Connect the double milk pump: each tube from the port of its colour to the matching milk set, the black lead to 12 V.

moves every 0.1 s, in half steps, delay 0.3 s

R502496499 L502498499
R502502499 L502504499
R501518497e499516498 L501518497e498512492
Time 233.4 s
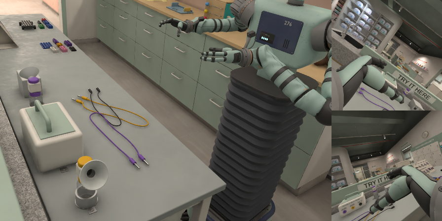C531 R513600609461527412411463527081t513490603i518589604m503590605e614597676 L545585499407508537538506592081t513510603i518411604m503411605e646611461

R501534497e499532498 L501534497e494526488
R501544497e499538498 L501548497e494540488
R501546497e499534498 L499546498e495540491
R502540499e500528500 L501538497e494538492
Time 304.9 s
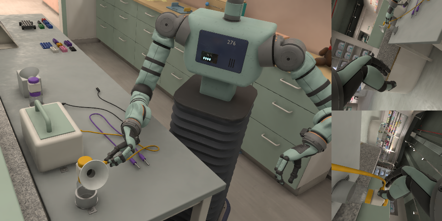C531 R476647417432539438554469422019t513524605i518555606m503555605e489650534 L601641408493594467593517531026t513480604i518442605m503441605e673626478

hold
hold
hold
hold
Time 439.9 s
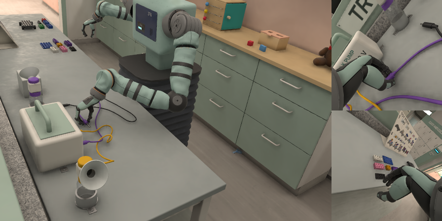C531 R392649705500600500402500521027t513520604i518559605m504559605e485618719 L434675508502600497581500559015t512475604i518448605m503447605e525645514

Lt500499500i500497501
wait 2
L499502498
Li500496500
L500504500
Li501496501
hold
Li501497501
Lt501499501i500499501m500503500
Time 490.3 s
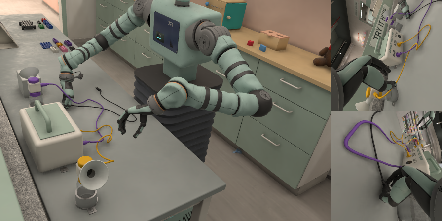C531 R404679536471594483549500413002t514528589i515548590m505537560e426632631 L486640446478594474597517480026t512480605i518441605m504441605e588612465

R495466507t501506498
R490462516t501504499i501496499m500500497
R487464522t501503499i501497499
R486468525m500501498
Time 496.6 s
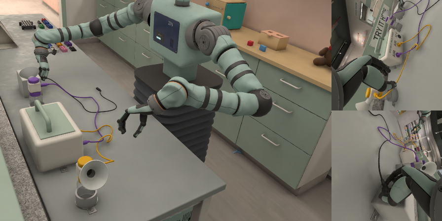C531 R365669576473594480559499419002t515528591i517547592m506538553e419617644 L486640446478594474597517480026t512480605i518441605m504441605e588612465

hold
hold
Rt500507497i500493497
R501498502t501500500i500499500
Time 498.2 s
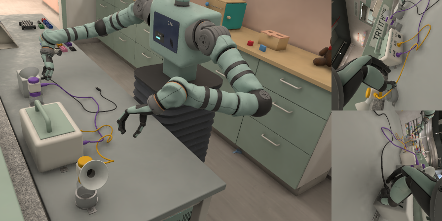C531 R368669579465591476557500418009t515523590i515555591m506536559e423619652 L486640446478594474597517480026t512480605i518441605m504441605e588612465

hold
hold
Rt500503500i501496500
hold
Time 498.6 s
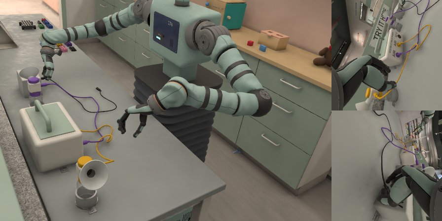C531 R368669579465591476557500418009t515524590i515554592m506536562e423619652 L486640446478594474597517480026t512480605i518441605m504441605e588612465

hold
Rt500502500i500499500
Rt500503500
Rt500504498i501493497
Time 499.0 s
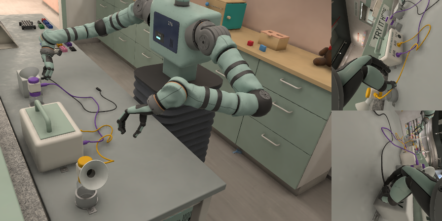C531 R368669579466591476557500418002t515528590i516549592m506536562e423619652 L486640446478594474597517480026t512480605i518441605m504441605e588612465

Rt502513493i503485491m500500498
Rt502514491i503484489m500500497
Rt502513492i503486491
R497496499498500501500t501511494i502488493m500500497
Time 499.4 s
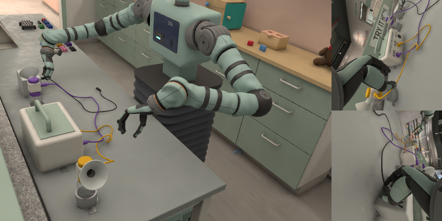C531 R368669579465591476557500418000t515530590i516547592m506536562e423619652 L486640446478594474597517480026t512480605i518441605m504441605e588612465

R491496496t501509496i502490495m500500497
R487496491t500507496i501492496
R483498488t500505498i501494497m500500497
R480498488t499503499i501495498
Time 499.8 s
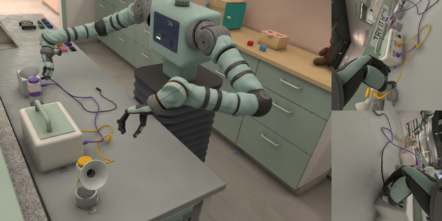C531 R368668579465591476557500418000t515530590i516546591m506536558e423619651 L486640446478594474597517480026t512480605i518441605m504441605e588612465

R483498488t499502499i501496498
R484496490t499502500m500501499
Rt499503499m500501500
Rt499504499i500495498m500501500
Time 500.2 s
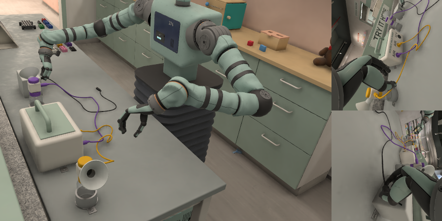C531 R366669578465591476557500418000t516531589i516546591m506536555e422619649 L486640446478594474597517480026t512480605i518441605m504441605e588612465

Rt499506498i500494498m500501499
Ri501493497
Rt500507497
Rm500500499
hold
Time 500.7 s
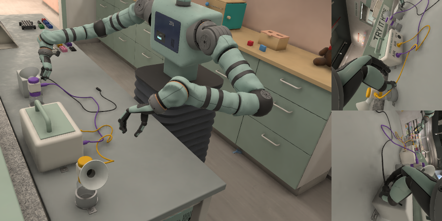C531 R366669577465591476557500418000t516530590i516546591m506538554e422620648 L487640446478594474597517480026t512480605i518441605m504441605e588612465

hold
R495498498t499506498
R505500504t498502499i499496498m500499502
R506500504t498495502i498505500m500500505
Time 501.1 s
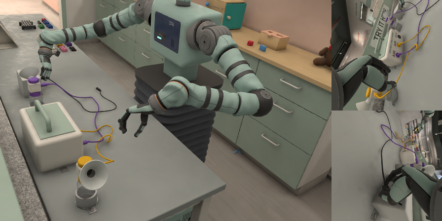C531 R366669577465590476557500418000t517531589i518546591m506538553e422620648 L487640446478594474597517480026t512480605i518441605m504441605e588612465

R505496504t498490502i498512500m500499509
R511482508t499489502i498514501
R518466513t499492501
R526460516500504500500t500497499i499504500
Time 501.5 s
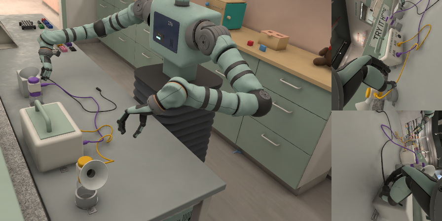C531 R366669577465590476557500418000t515530590i516546591m506537555e423620650 L486640445478594474597517480026t512480605i518441605m504441605e588612465

R531458518499508498500t500500499
R545458522499516498500i500499500
R557460525499526498500
R565462521498532496500
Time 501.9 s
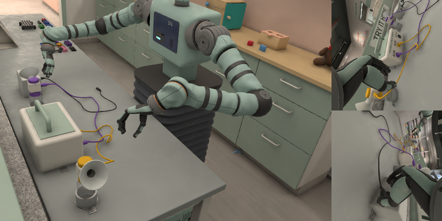C531 R369664580465590476556500417016t514520591i514559592m506537562e424617655 L486640446478594474597517480026t512480605i518441605m504441605e588612466

R565466517500534496500
R556476508500534496500
R546486497498534496500
R540492491498534496500
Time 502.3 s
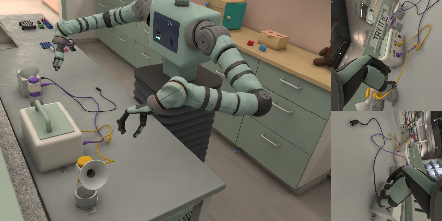C531 R383654585462591484537499407015t514520591i514559592m506537562e432607673 L486640446478594474597517480026t512480605i518441605m504441605e588612465

R536496486500534496500
R533496485501536497500
R534496487499536498500
R534496487499536498500
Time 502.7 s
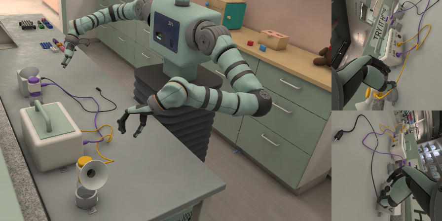C531 R392652585461592493514498401015t514520591i514559592m506537562e434604676 L486640446478594474597517480026t512480605i518441605m504441605e588612465

R534496487498536496500
R533498485500536496500
R533500485501536497500
R538502487499536498500
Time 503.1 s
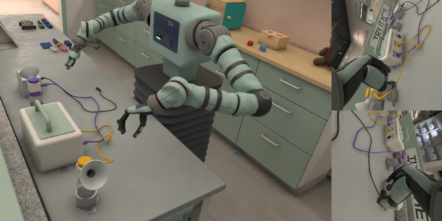C531 R399652582462592503487499401015t514520591i514559592m506537562e435611674 L486640446478594474597517480026t512480605i518441605m504441605e588612465

R545510491499534498500
R553520493501534497500
R560530494501536497500
R558532495499532498500
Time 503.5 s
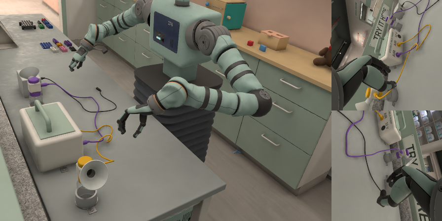C531 R408653579467593514458499409015t514520591i514559592m506537562e437625665 L486640446478594474597517480026t512480605i518441605m504441605e588612465

R554530495499528498500
R542526499501522497500
R530518501501516497500
R517508503
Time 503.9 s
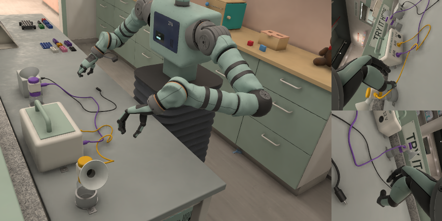C531 R418659577472594520439499421015t514520591i514559592m506537562e444637659 L486640446478594474597517480026t512480605i518441605m504441605e588612465

hold
R501498502500500500500
hold
hold
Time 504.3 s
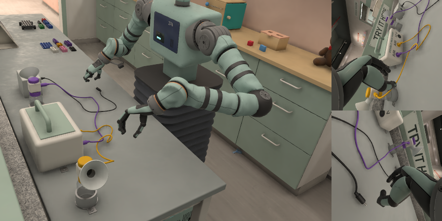C531 R426663577476594524429500429015t514520591i514559592m506537562e452644654 L486640446478594474597517480026t512480605i518441605m504441605e588612465

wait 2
R511512512
R521528523
R527538531
R529544530
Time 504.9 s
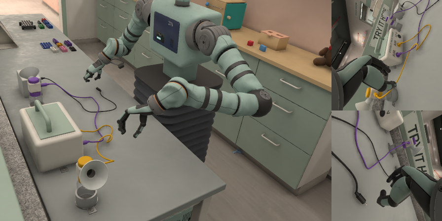C531 R425663577476594524429500429015t514520591i514559592m506537562e452644654 L486640446478594474597517480026t512480605i518441605m504441605e588612465

R520540521501500502500
R508532512e501490515
R503530505e495492507
R501526502
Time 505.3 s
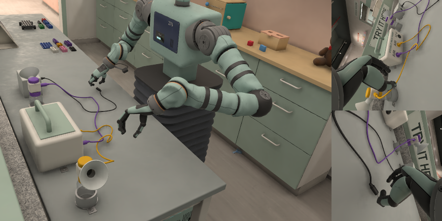C531 R431673583476594524429500429015t514520591i514559592m506537562e457641663 L486640446478594474597517480026t512480605i518441605m504441605e588612465

R500514500
hold
R501504502499500498500
Ri500501501
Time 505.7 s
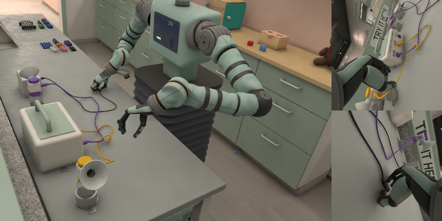C531 R432679584475594524429500429015t514520590i514558591m506537562e456640664 L486640446478594474597517480026t512480605i518441605m504441605e588612465

hold
hold
Ri500501502
Rt501499501
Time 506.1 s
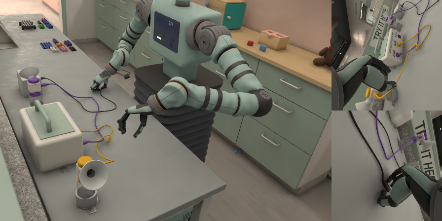C531 R432679584476594524429499429014t514521590i514558591m506537562e456640664 L486640446478594474597517480026t512480605i518441605m504441605e588612465

hold
hold
Rt501505500i500496501
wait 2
Ri500495500
hold
Rt500501501
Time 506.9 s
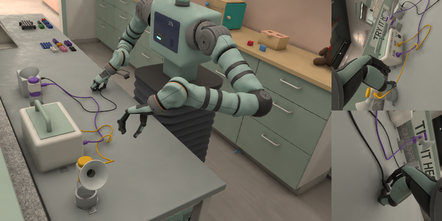C531 R432679583475594524429499429010t514524590i514556591m506537562e456640664 L486640446478594474597517480026t512480605i518441605m504441605e588612465

Rt500502501i500496501
hold
Rt500502500i500496501
Rt501502500i501496501
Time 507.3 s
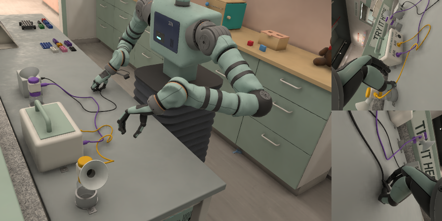C531 R432679583476594524429499429007t514526590i515553591m506537562e456640664 L486640446478594474597517480026t512480605i518441605m504441605e588612465

Rt501502500
Rt501498500i500500501
Rt501501499i500498499m500500499
Rt501504498i501496498m500500497
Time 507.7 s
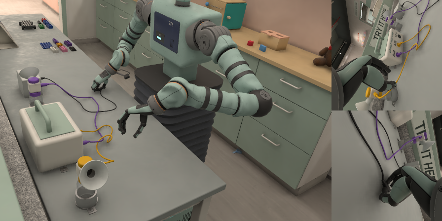C531 R432679583476594524429499429003t514528590i516550591m506537562e456640664 L486640446478594474597517480026t512480605i518441605m504441605e588612465

Rt501506498i501494498
Rm500500497
Rt501506498m500500497
Ri501494498
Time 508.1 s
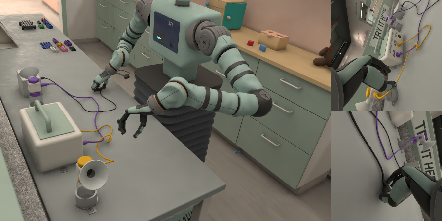C531 R432679583476594524429499429002t514528589i516549590m506537560e456640664 L486640446478594474597517480026t512480605i518441605m504441605e588612465

R498496501m500500497
R493484499
R488470495t501505498i501495498m500500497
R487462491t500502499i500497499
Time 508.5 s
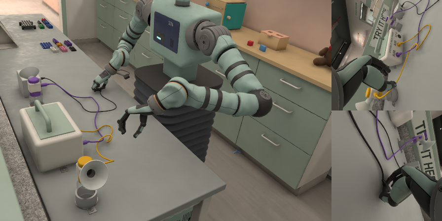C531 R432679583476594524429500429001t515529589i516549590m506537557e456640664 L486640446478594474597517480026t512480605i518441605m504441605e588612465

R487464491t500502500m500501498
R489466492m500501500
R494474496
R497488499i500498499
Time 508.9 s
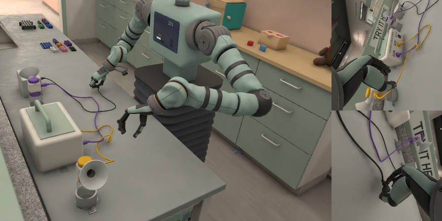C531 R429673582476594524429500429002t515528590i516549591m506537554e455641662 L486640446478594474597517480026t512480605i518441605m504441605e588612465

hold
Rt501504498i501497499
hold
hold
